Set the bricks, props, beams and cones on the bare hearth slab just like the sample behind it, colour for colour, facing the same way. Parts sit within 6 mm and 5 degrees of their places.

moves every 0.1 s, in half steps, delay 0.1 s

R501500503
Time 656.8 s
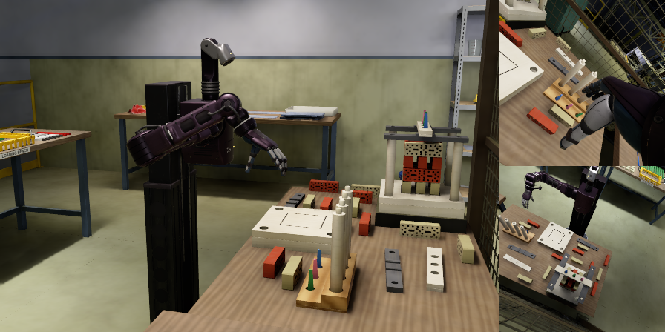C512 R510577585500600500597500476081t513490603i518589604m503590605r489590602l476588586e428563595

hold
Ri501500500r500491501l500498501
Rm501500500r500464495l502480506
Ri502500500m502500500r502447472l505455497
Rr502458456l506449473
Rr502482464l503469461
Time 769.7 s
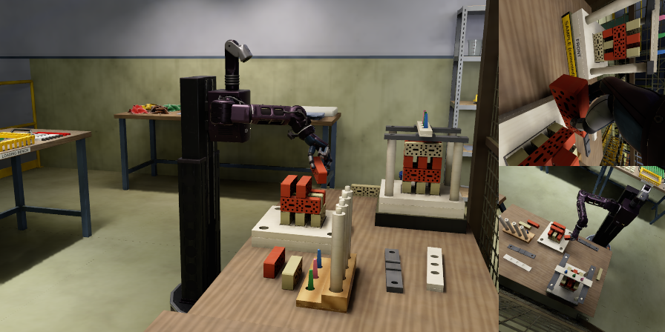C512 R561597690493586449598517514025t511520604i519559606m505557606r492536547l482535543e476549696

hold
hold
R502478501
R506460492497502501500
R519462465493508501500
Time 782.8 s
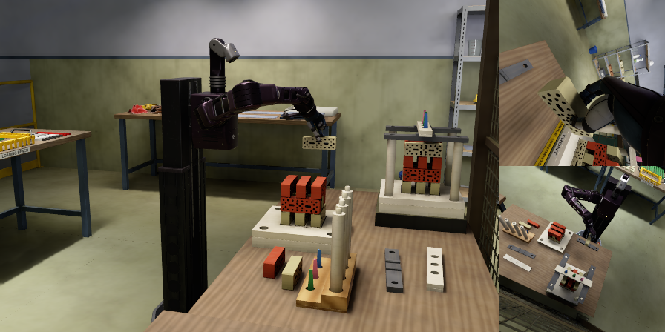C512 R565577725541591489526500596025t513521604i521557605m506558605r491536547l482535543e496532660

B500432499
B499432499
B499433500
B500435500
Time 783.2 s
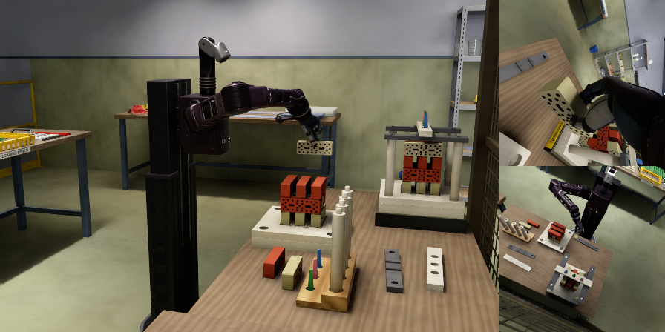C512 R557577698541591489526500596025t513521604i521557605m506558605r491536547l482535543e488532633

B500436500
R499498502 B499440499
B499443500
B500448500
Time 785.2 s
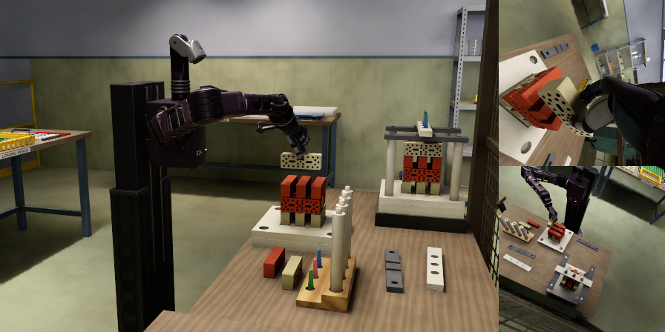C512 R540577641541591489527500596025t513521604i521557605m506558605r491536547l482535543e471532577

R500518500
R500524500
R500524500
R499516502
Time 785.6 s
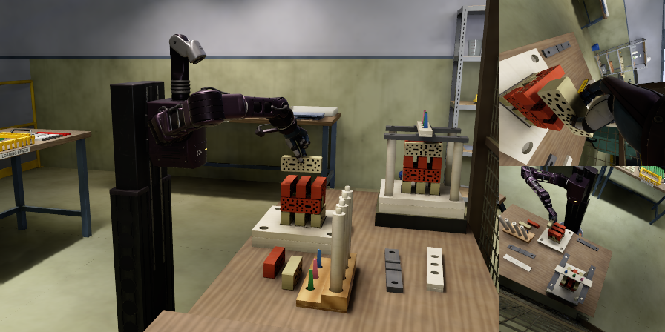C512 R540580641541591489527500596025t513521604i521557605m506558605r491536547l482535543e472534576

hold
hold
hold
hold
R500510504500502500500
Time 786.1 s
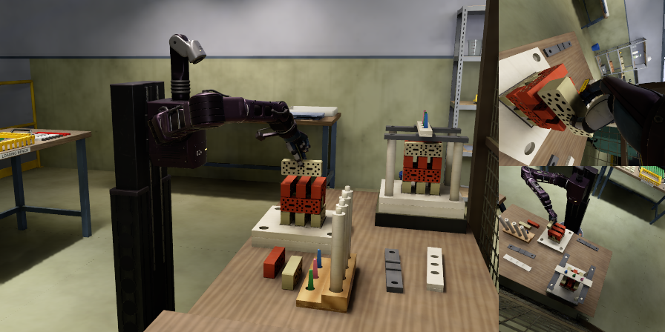C512 R540582641541591489527500596025t513521604i521557605m506558605r491536547l482535543e472535576

R502524505
R502532505
R501528503
R499522502
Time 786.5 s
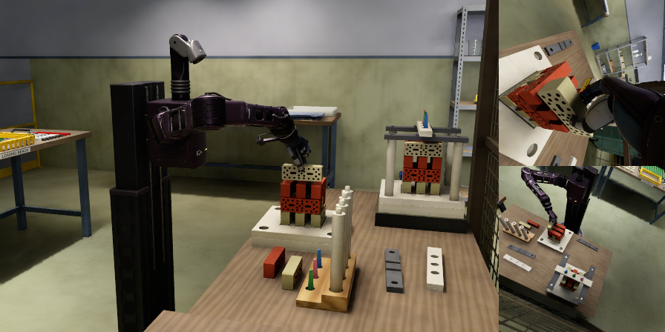C512 R541587641541591488528500596025t513521604i521557605m506558605r491536547l482535543e473537576

R498516504
R498508504
hold
hold
R499502502t502514497i499493499m499493498
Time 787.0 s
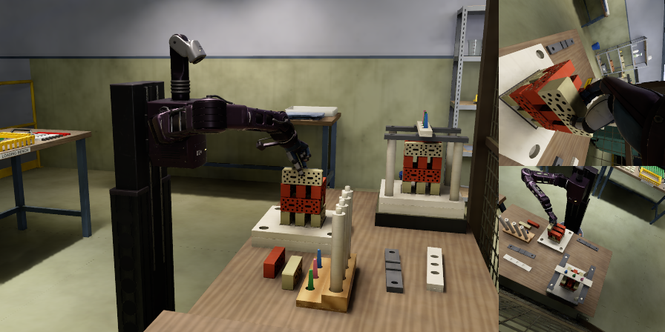C512 R541590641541591488527500596025t513520604i521558606m506558605r491536547l482535543e474538576

Rt501500500i501500500m500499500
Rt500498500i500502500m500502500
Rt500496500i500504500m500504500
R499502502t500496500i500505500m500505500
Ri500503500m500503500
Rt500499500r500500503l500500502
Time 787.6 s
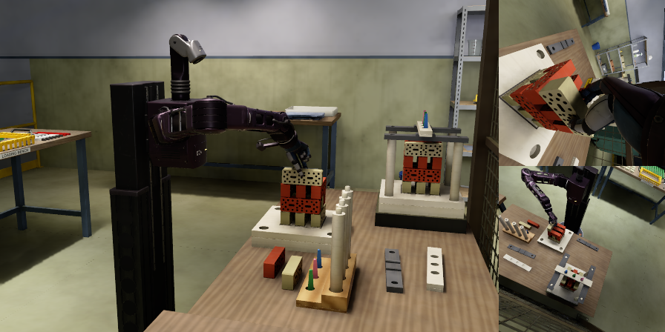C512 R541590641541591488528500596034t512515605i521562606m506562605r491536547l482535543e474539576

Ri499500500r500499503l500499503
R498490504t500501500r500500504l500498505
R498472504m499500500r500500503l500499503e495482502
R498452499500502500500r500500503l500500502e490472502
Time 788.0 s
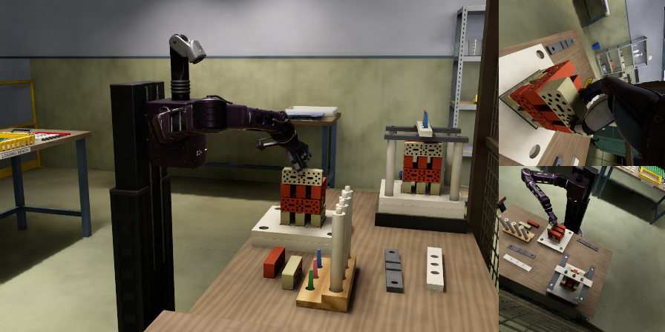C512 R541589641541591488527500596035t513515605i520563605m506563605r491535551l482533547e474538576

R496436494500506500500l501500501
R492438484501516503500r500500502l501500501
R484458470503528508500l500500501
R482482460504536510500l500500501
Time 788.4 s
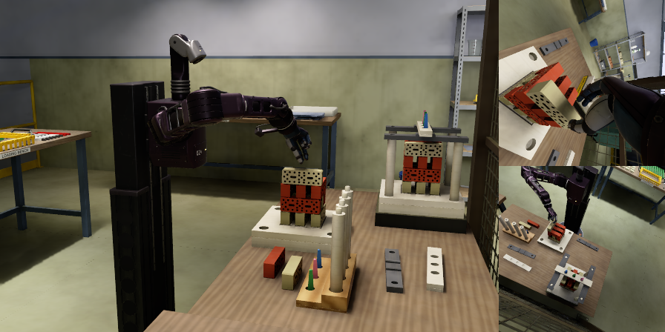C512 R540578639539591486534500594035t513516605i520563605m505563605r491535554l482533549e471533576

R480498455504540510500r500499501l500500501
R480510455505540509500
R480522455505540509500
R480530455507540509500r500500501
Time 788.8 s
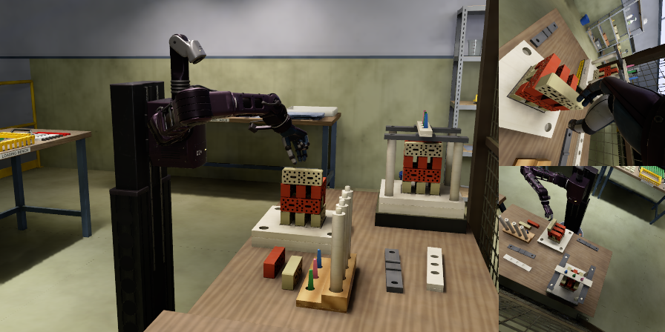C512 R536579629528594481557500582035t513516605i520563605m505563605r491534555l482533550e464532573

R481536453507540509500e468514484
R481542453508540508500e468516484
R481546453508540508500
R480550455508540508500
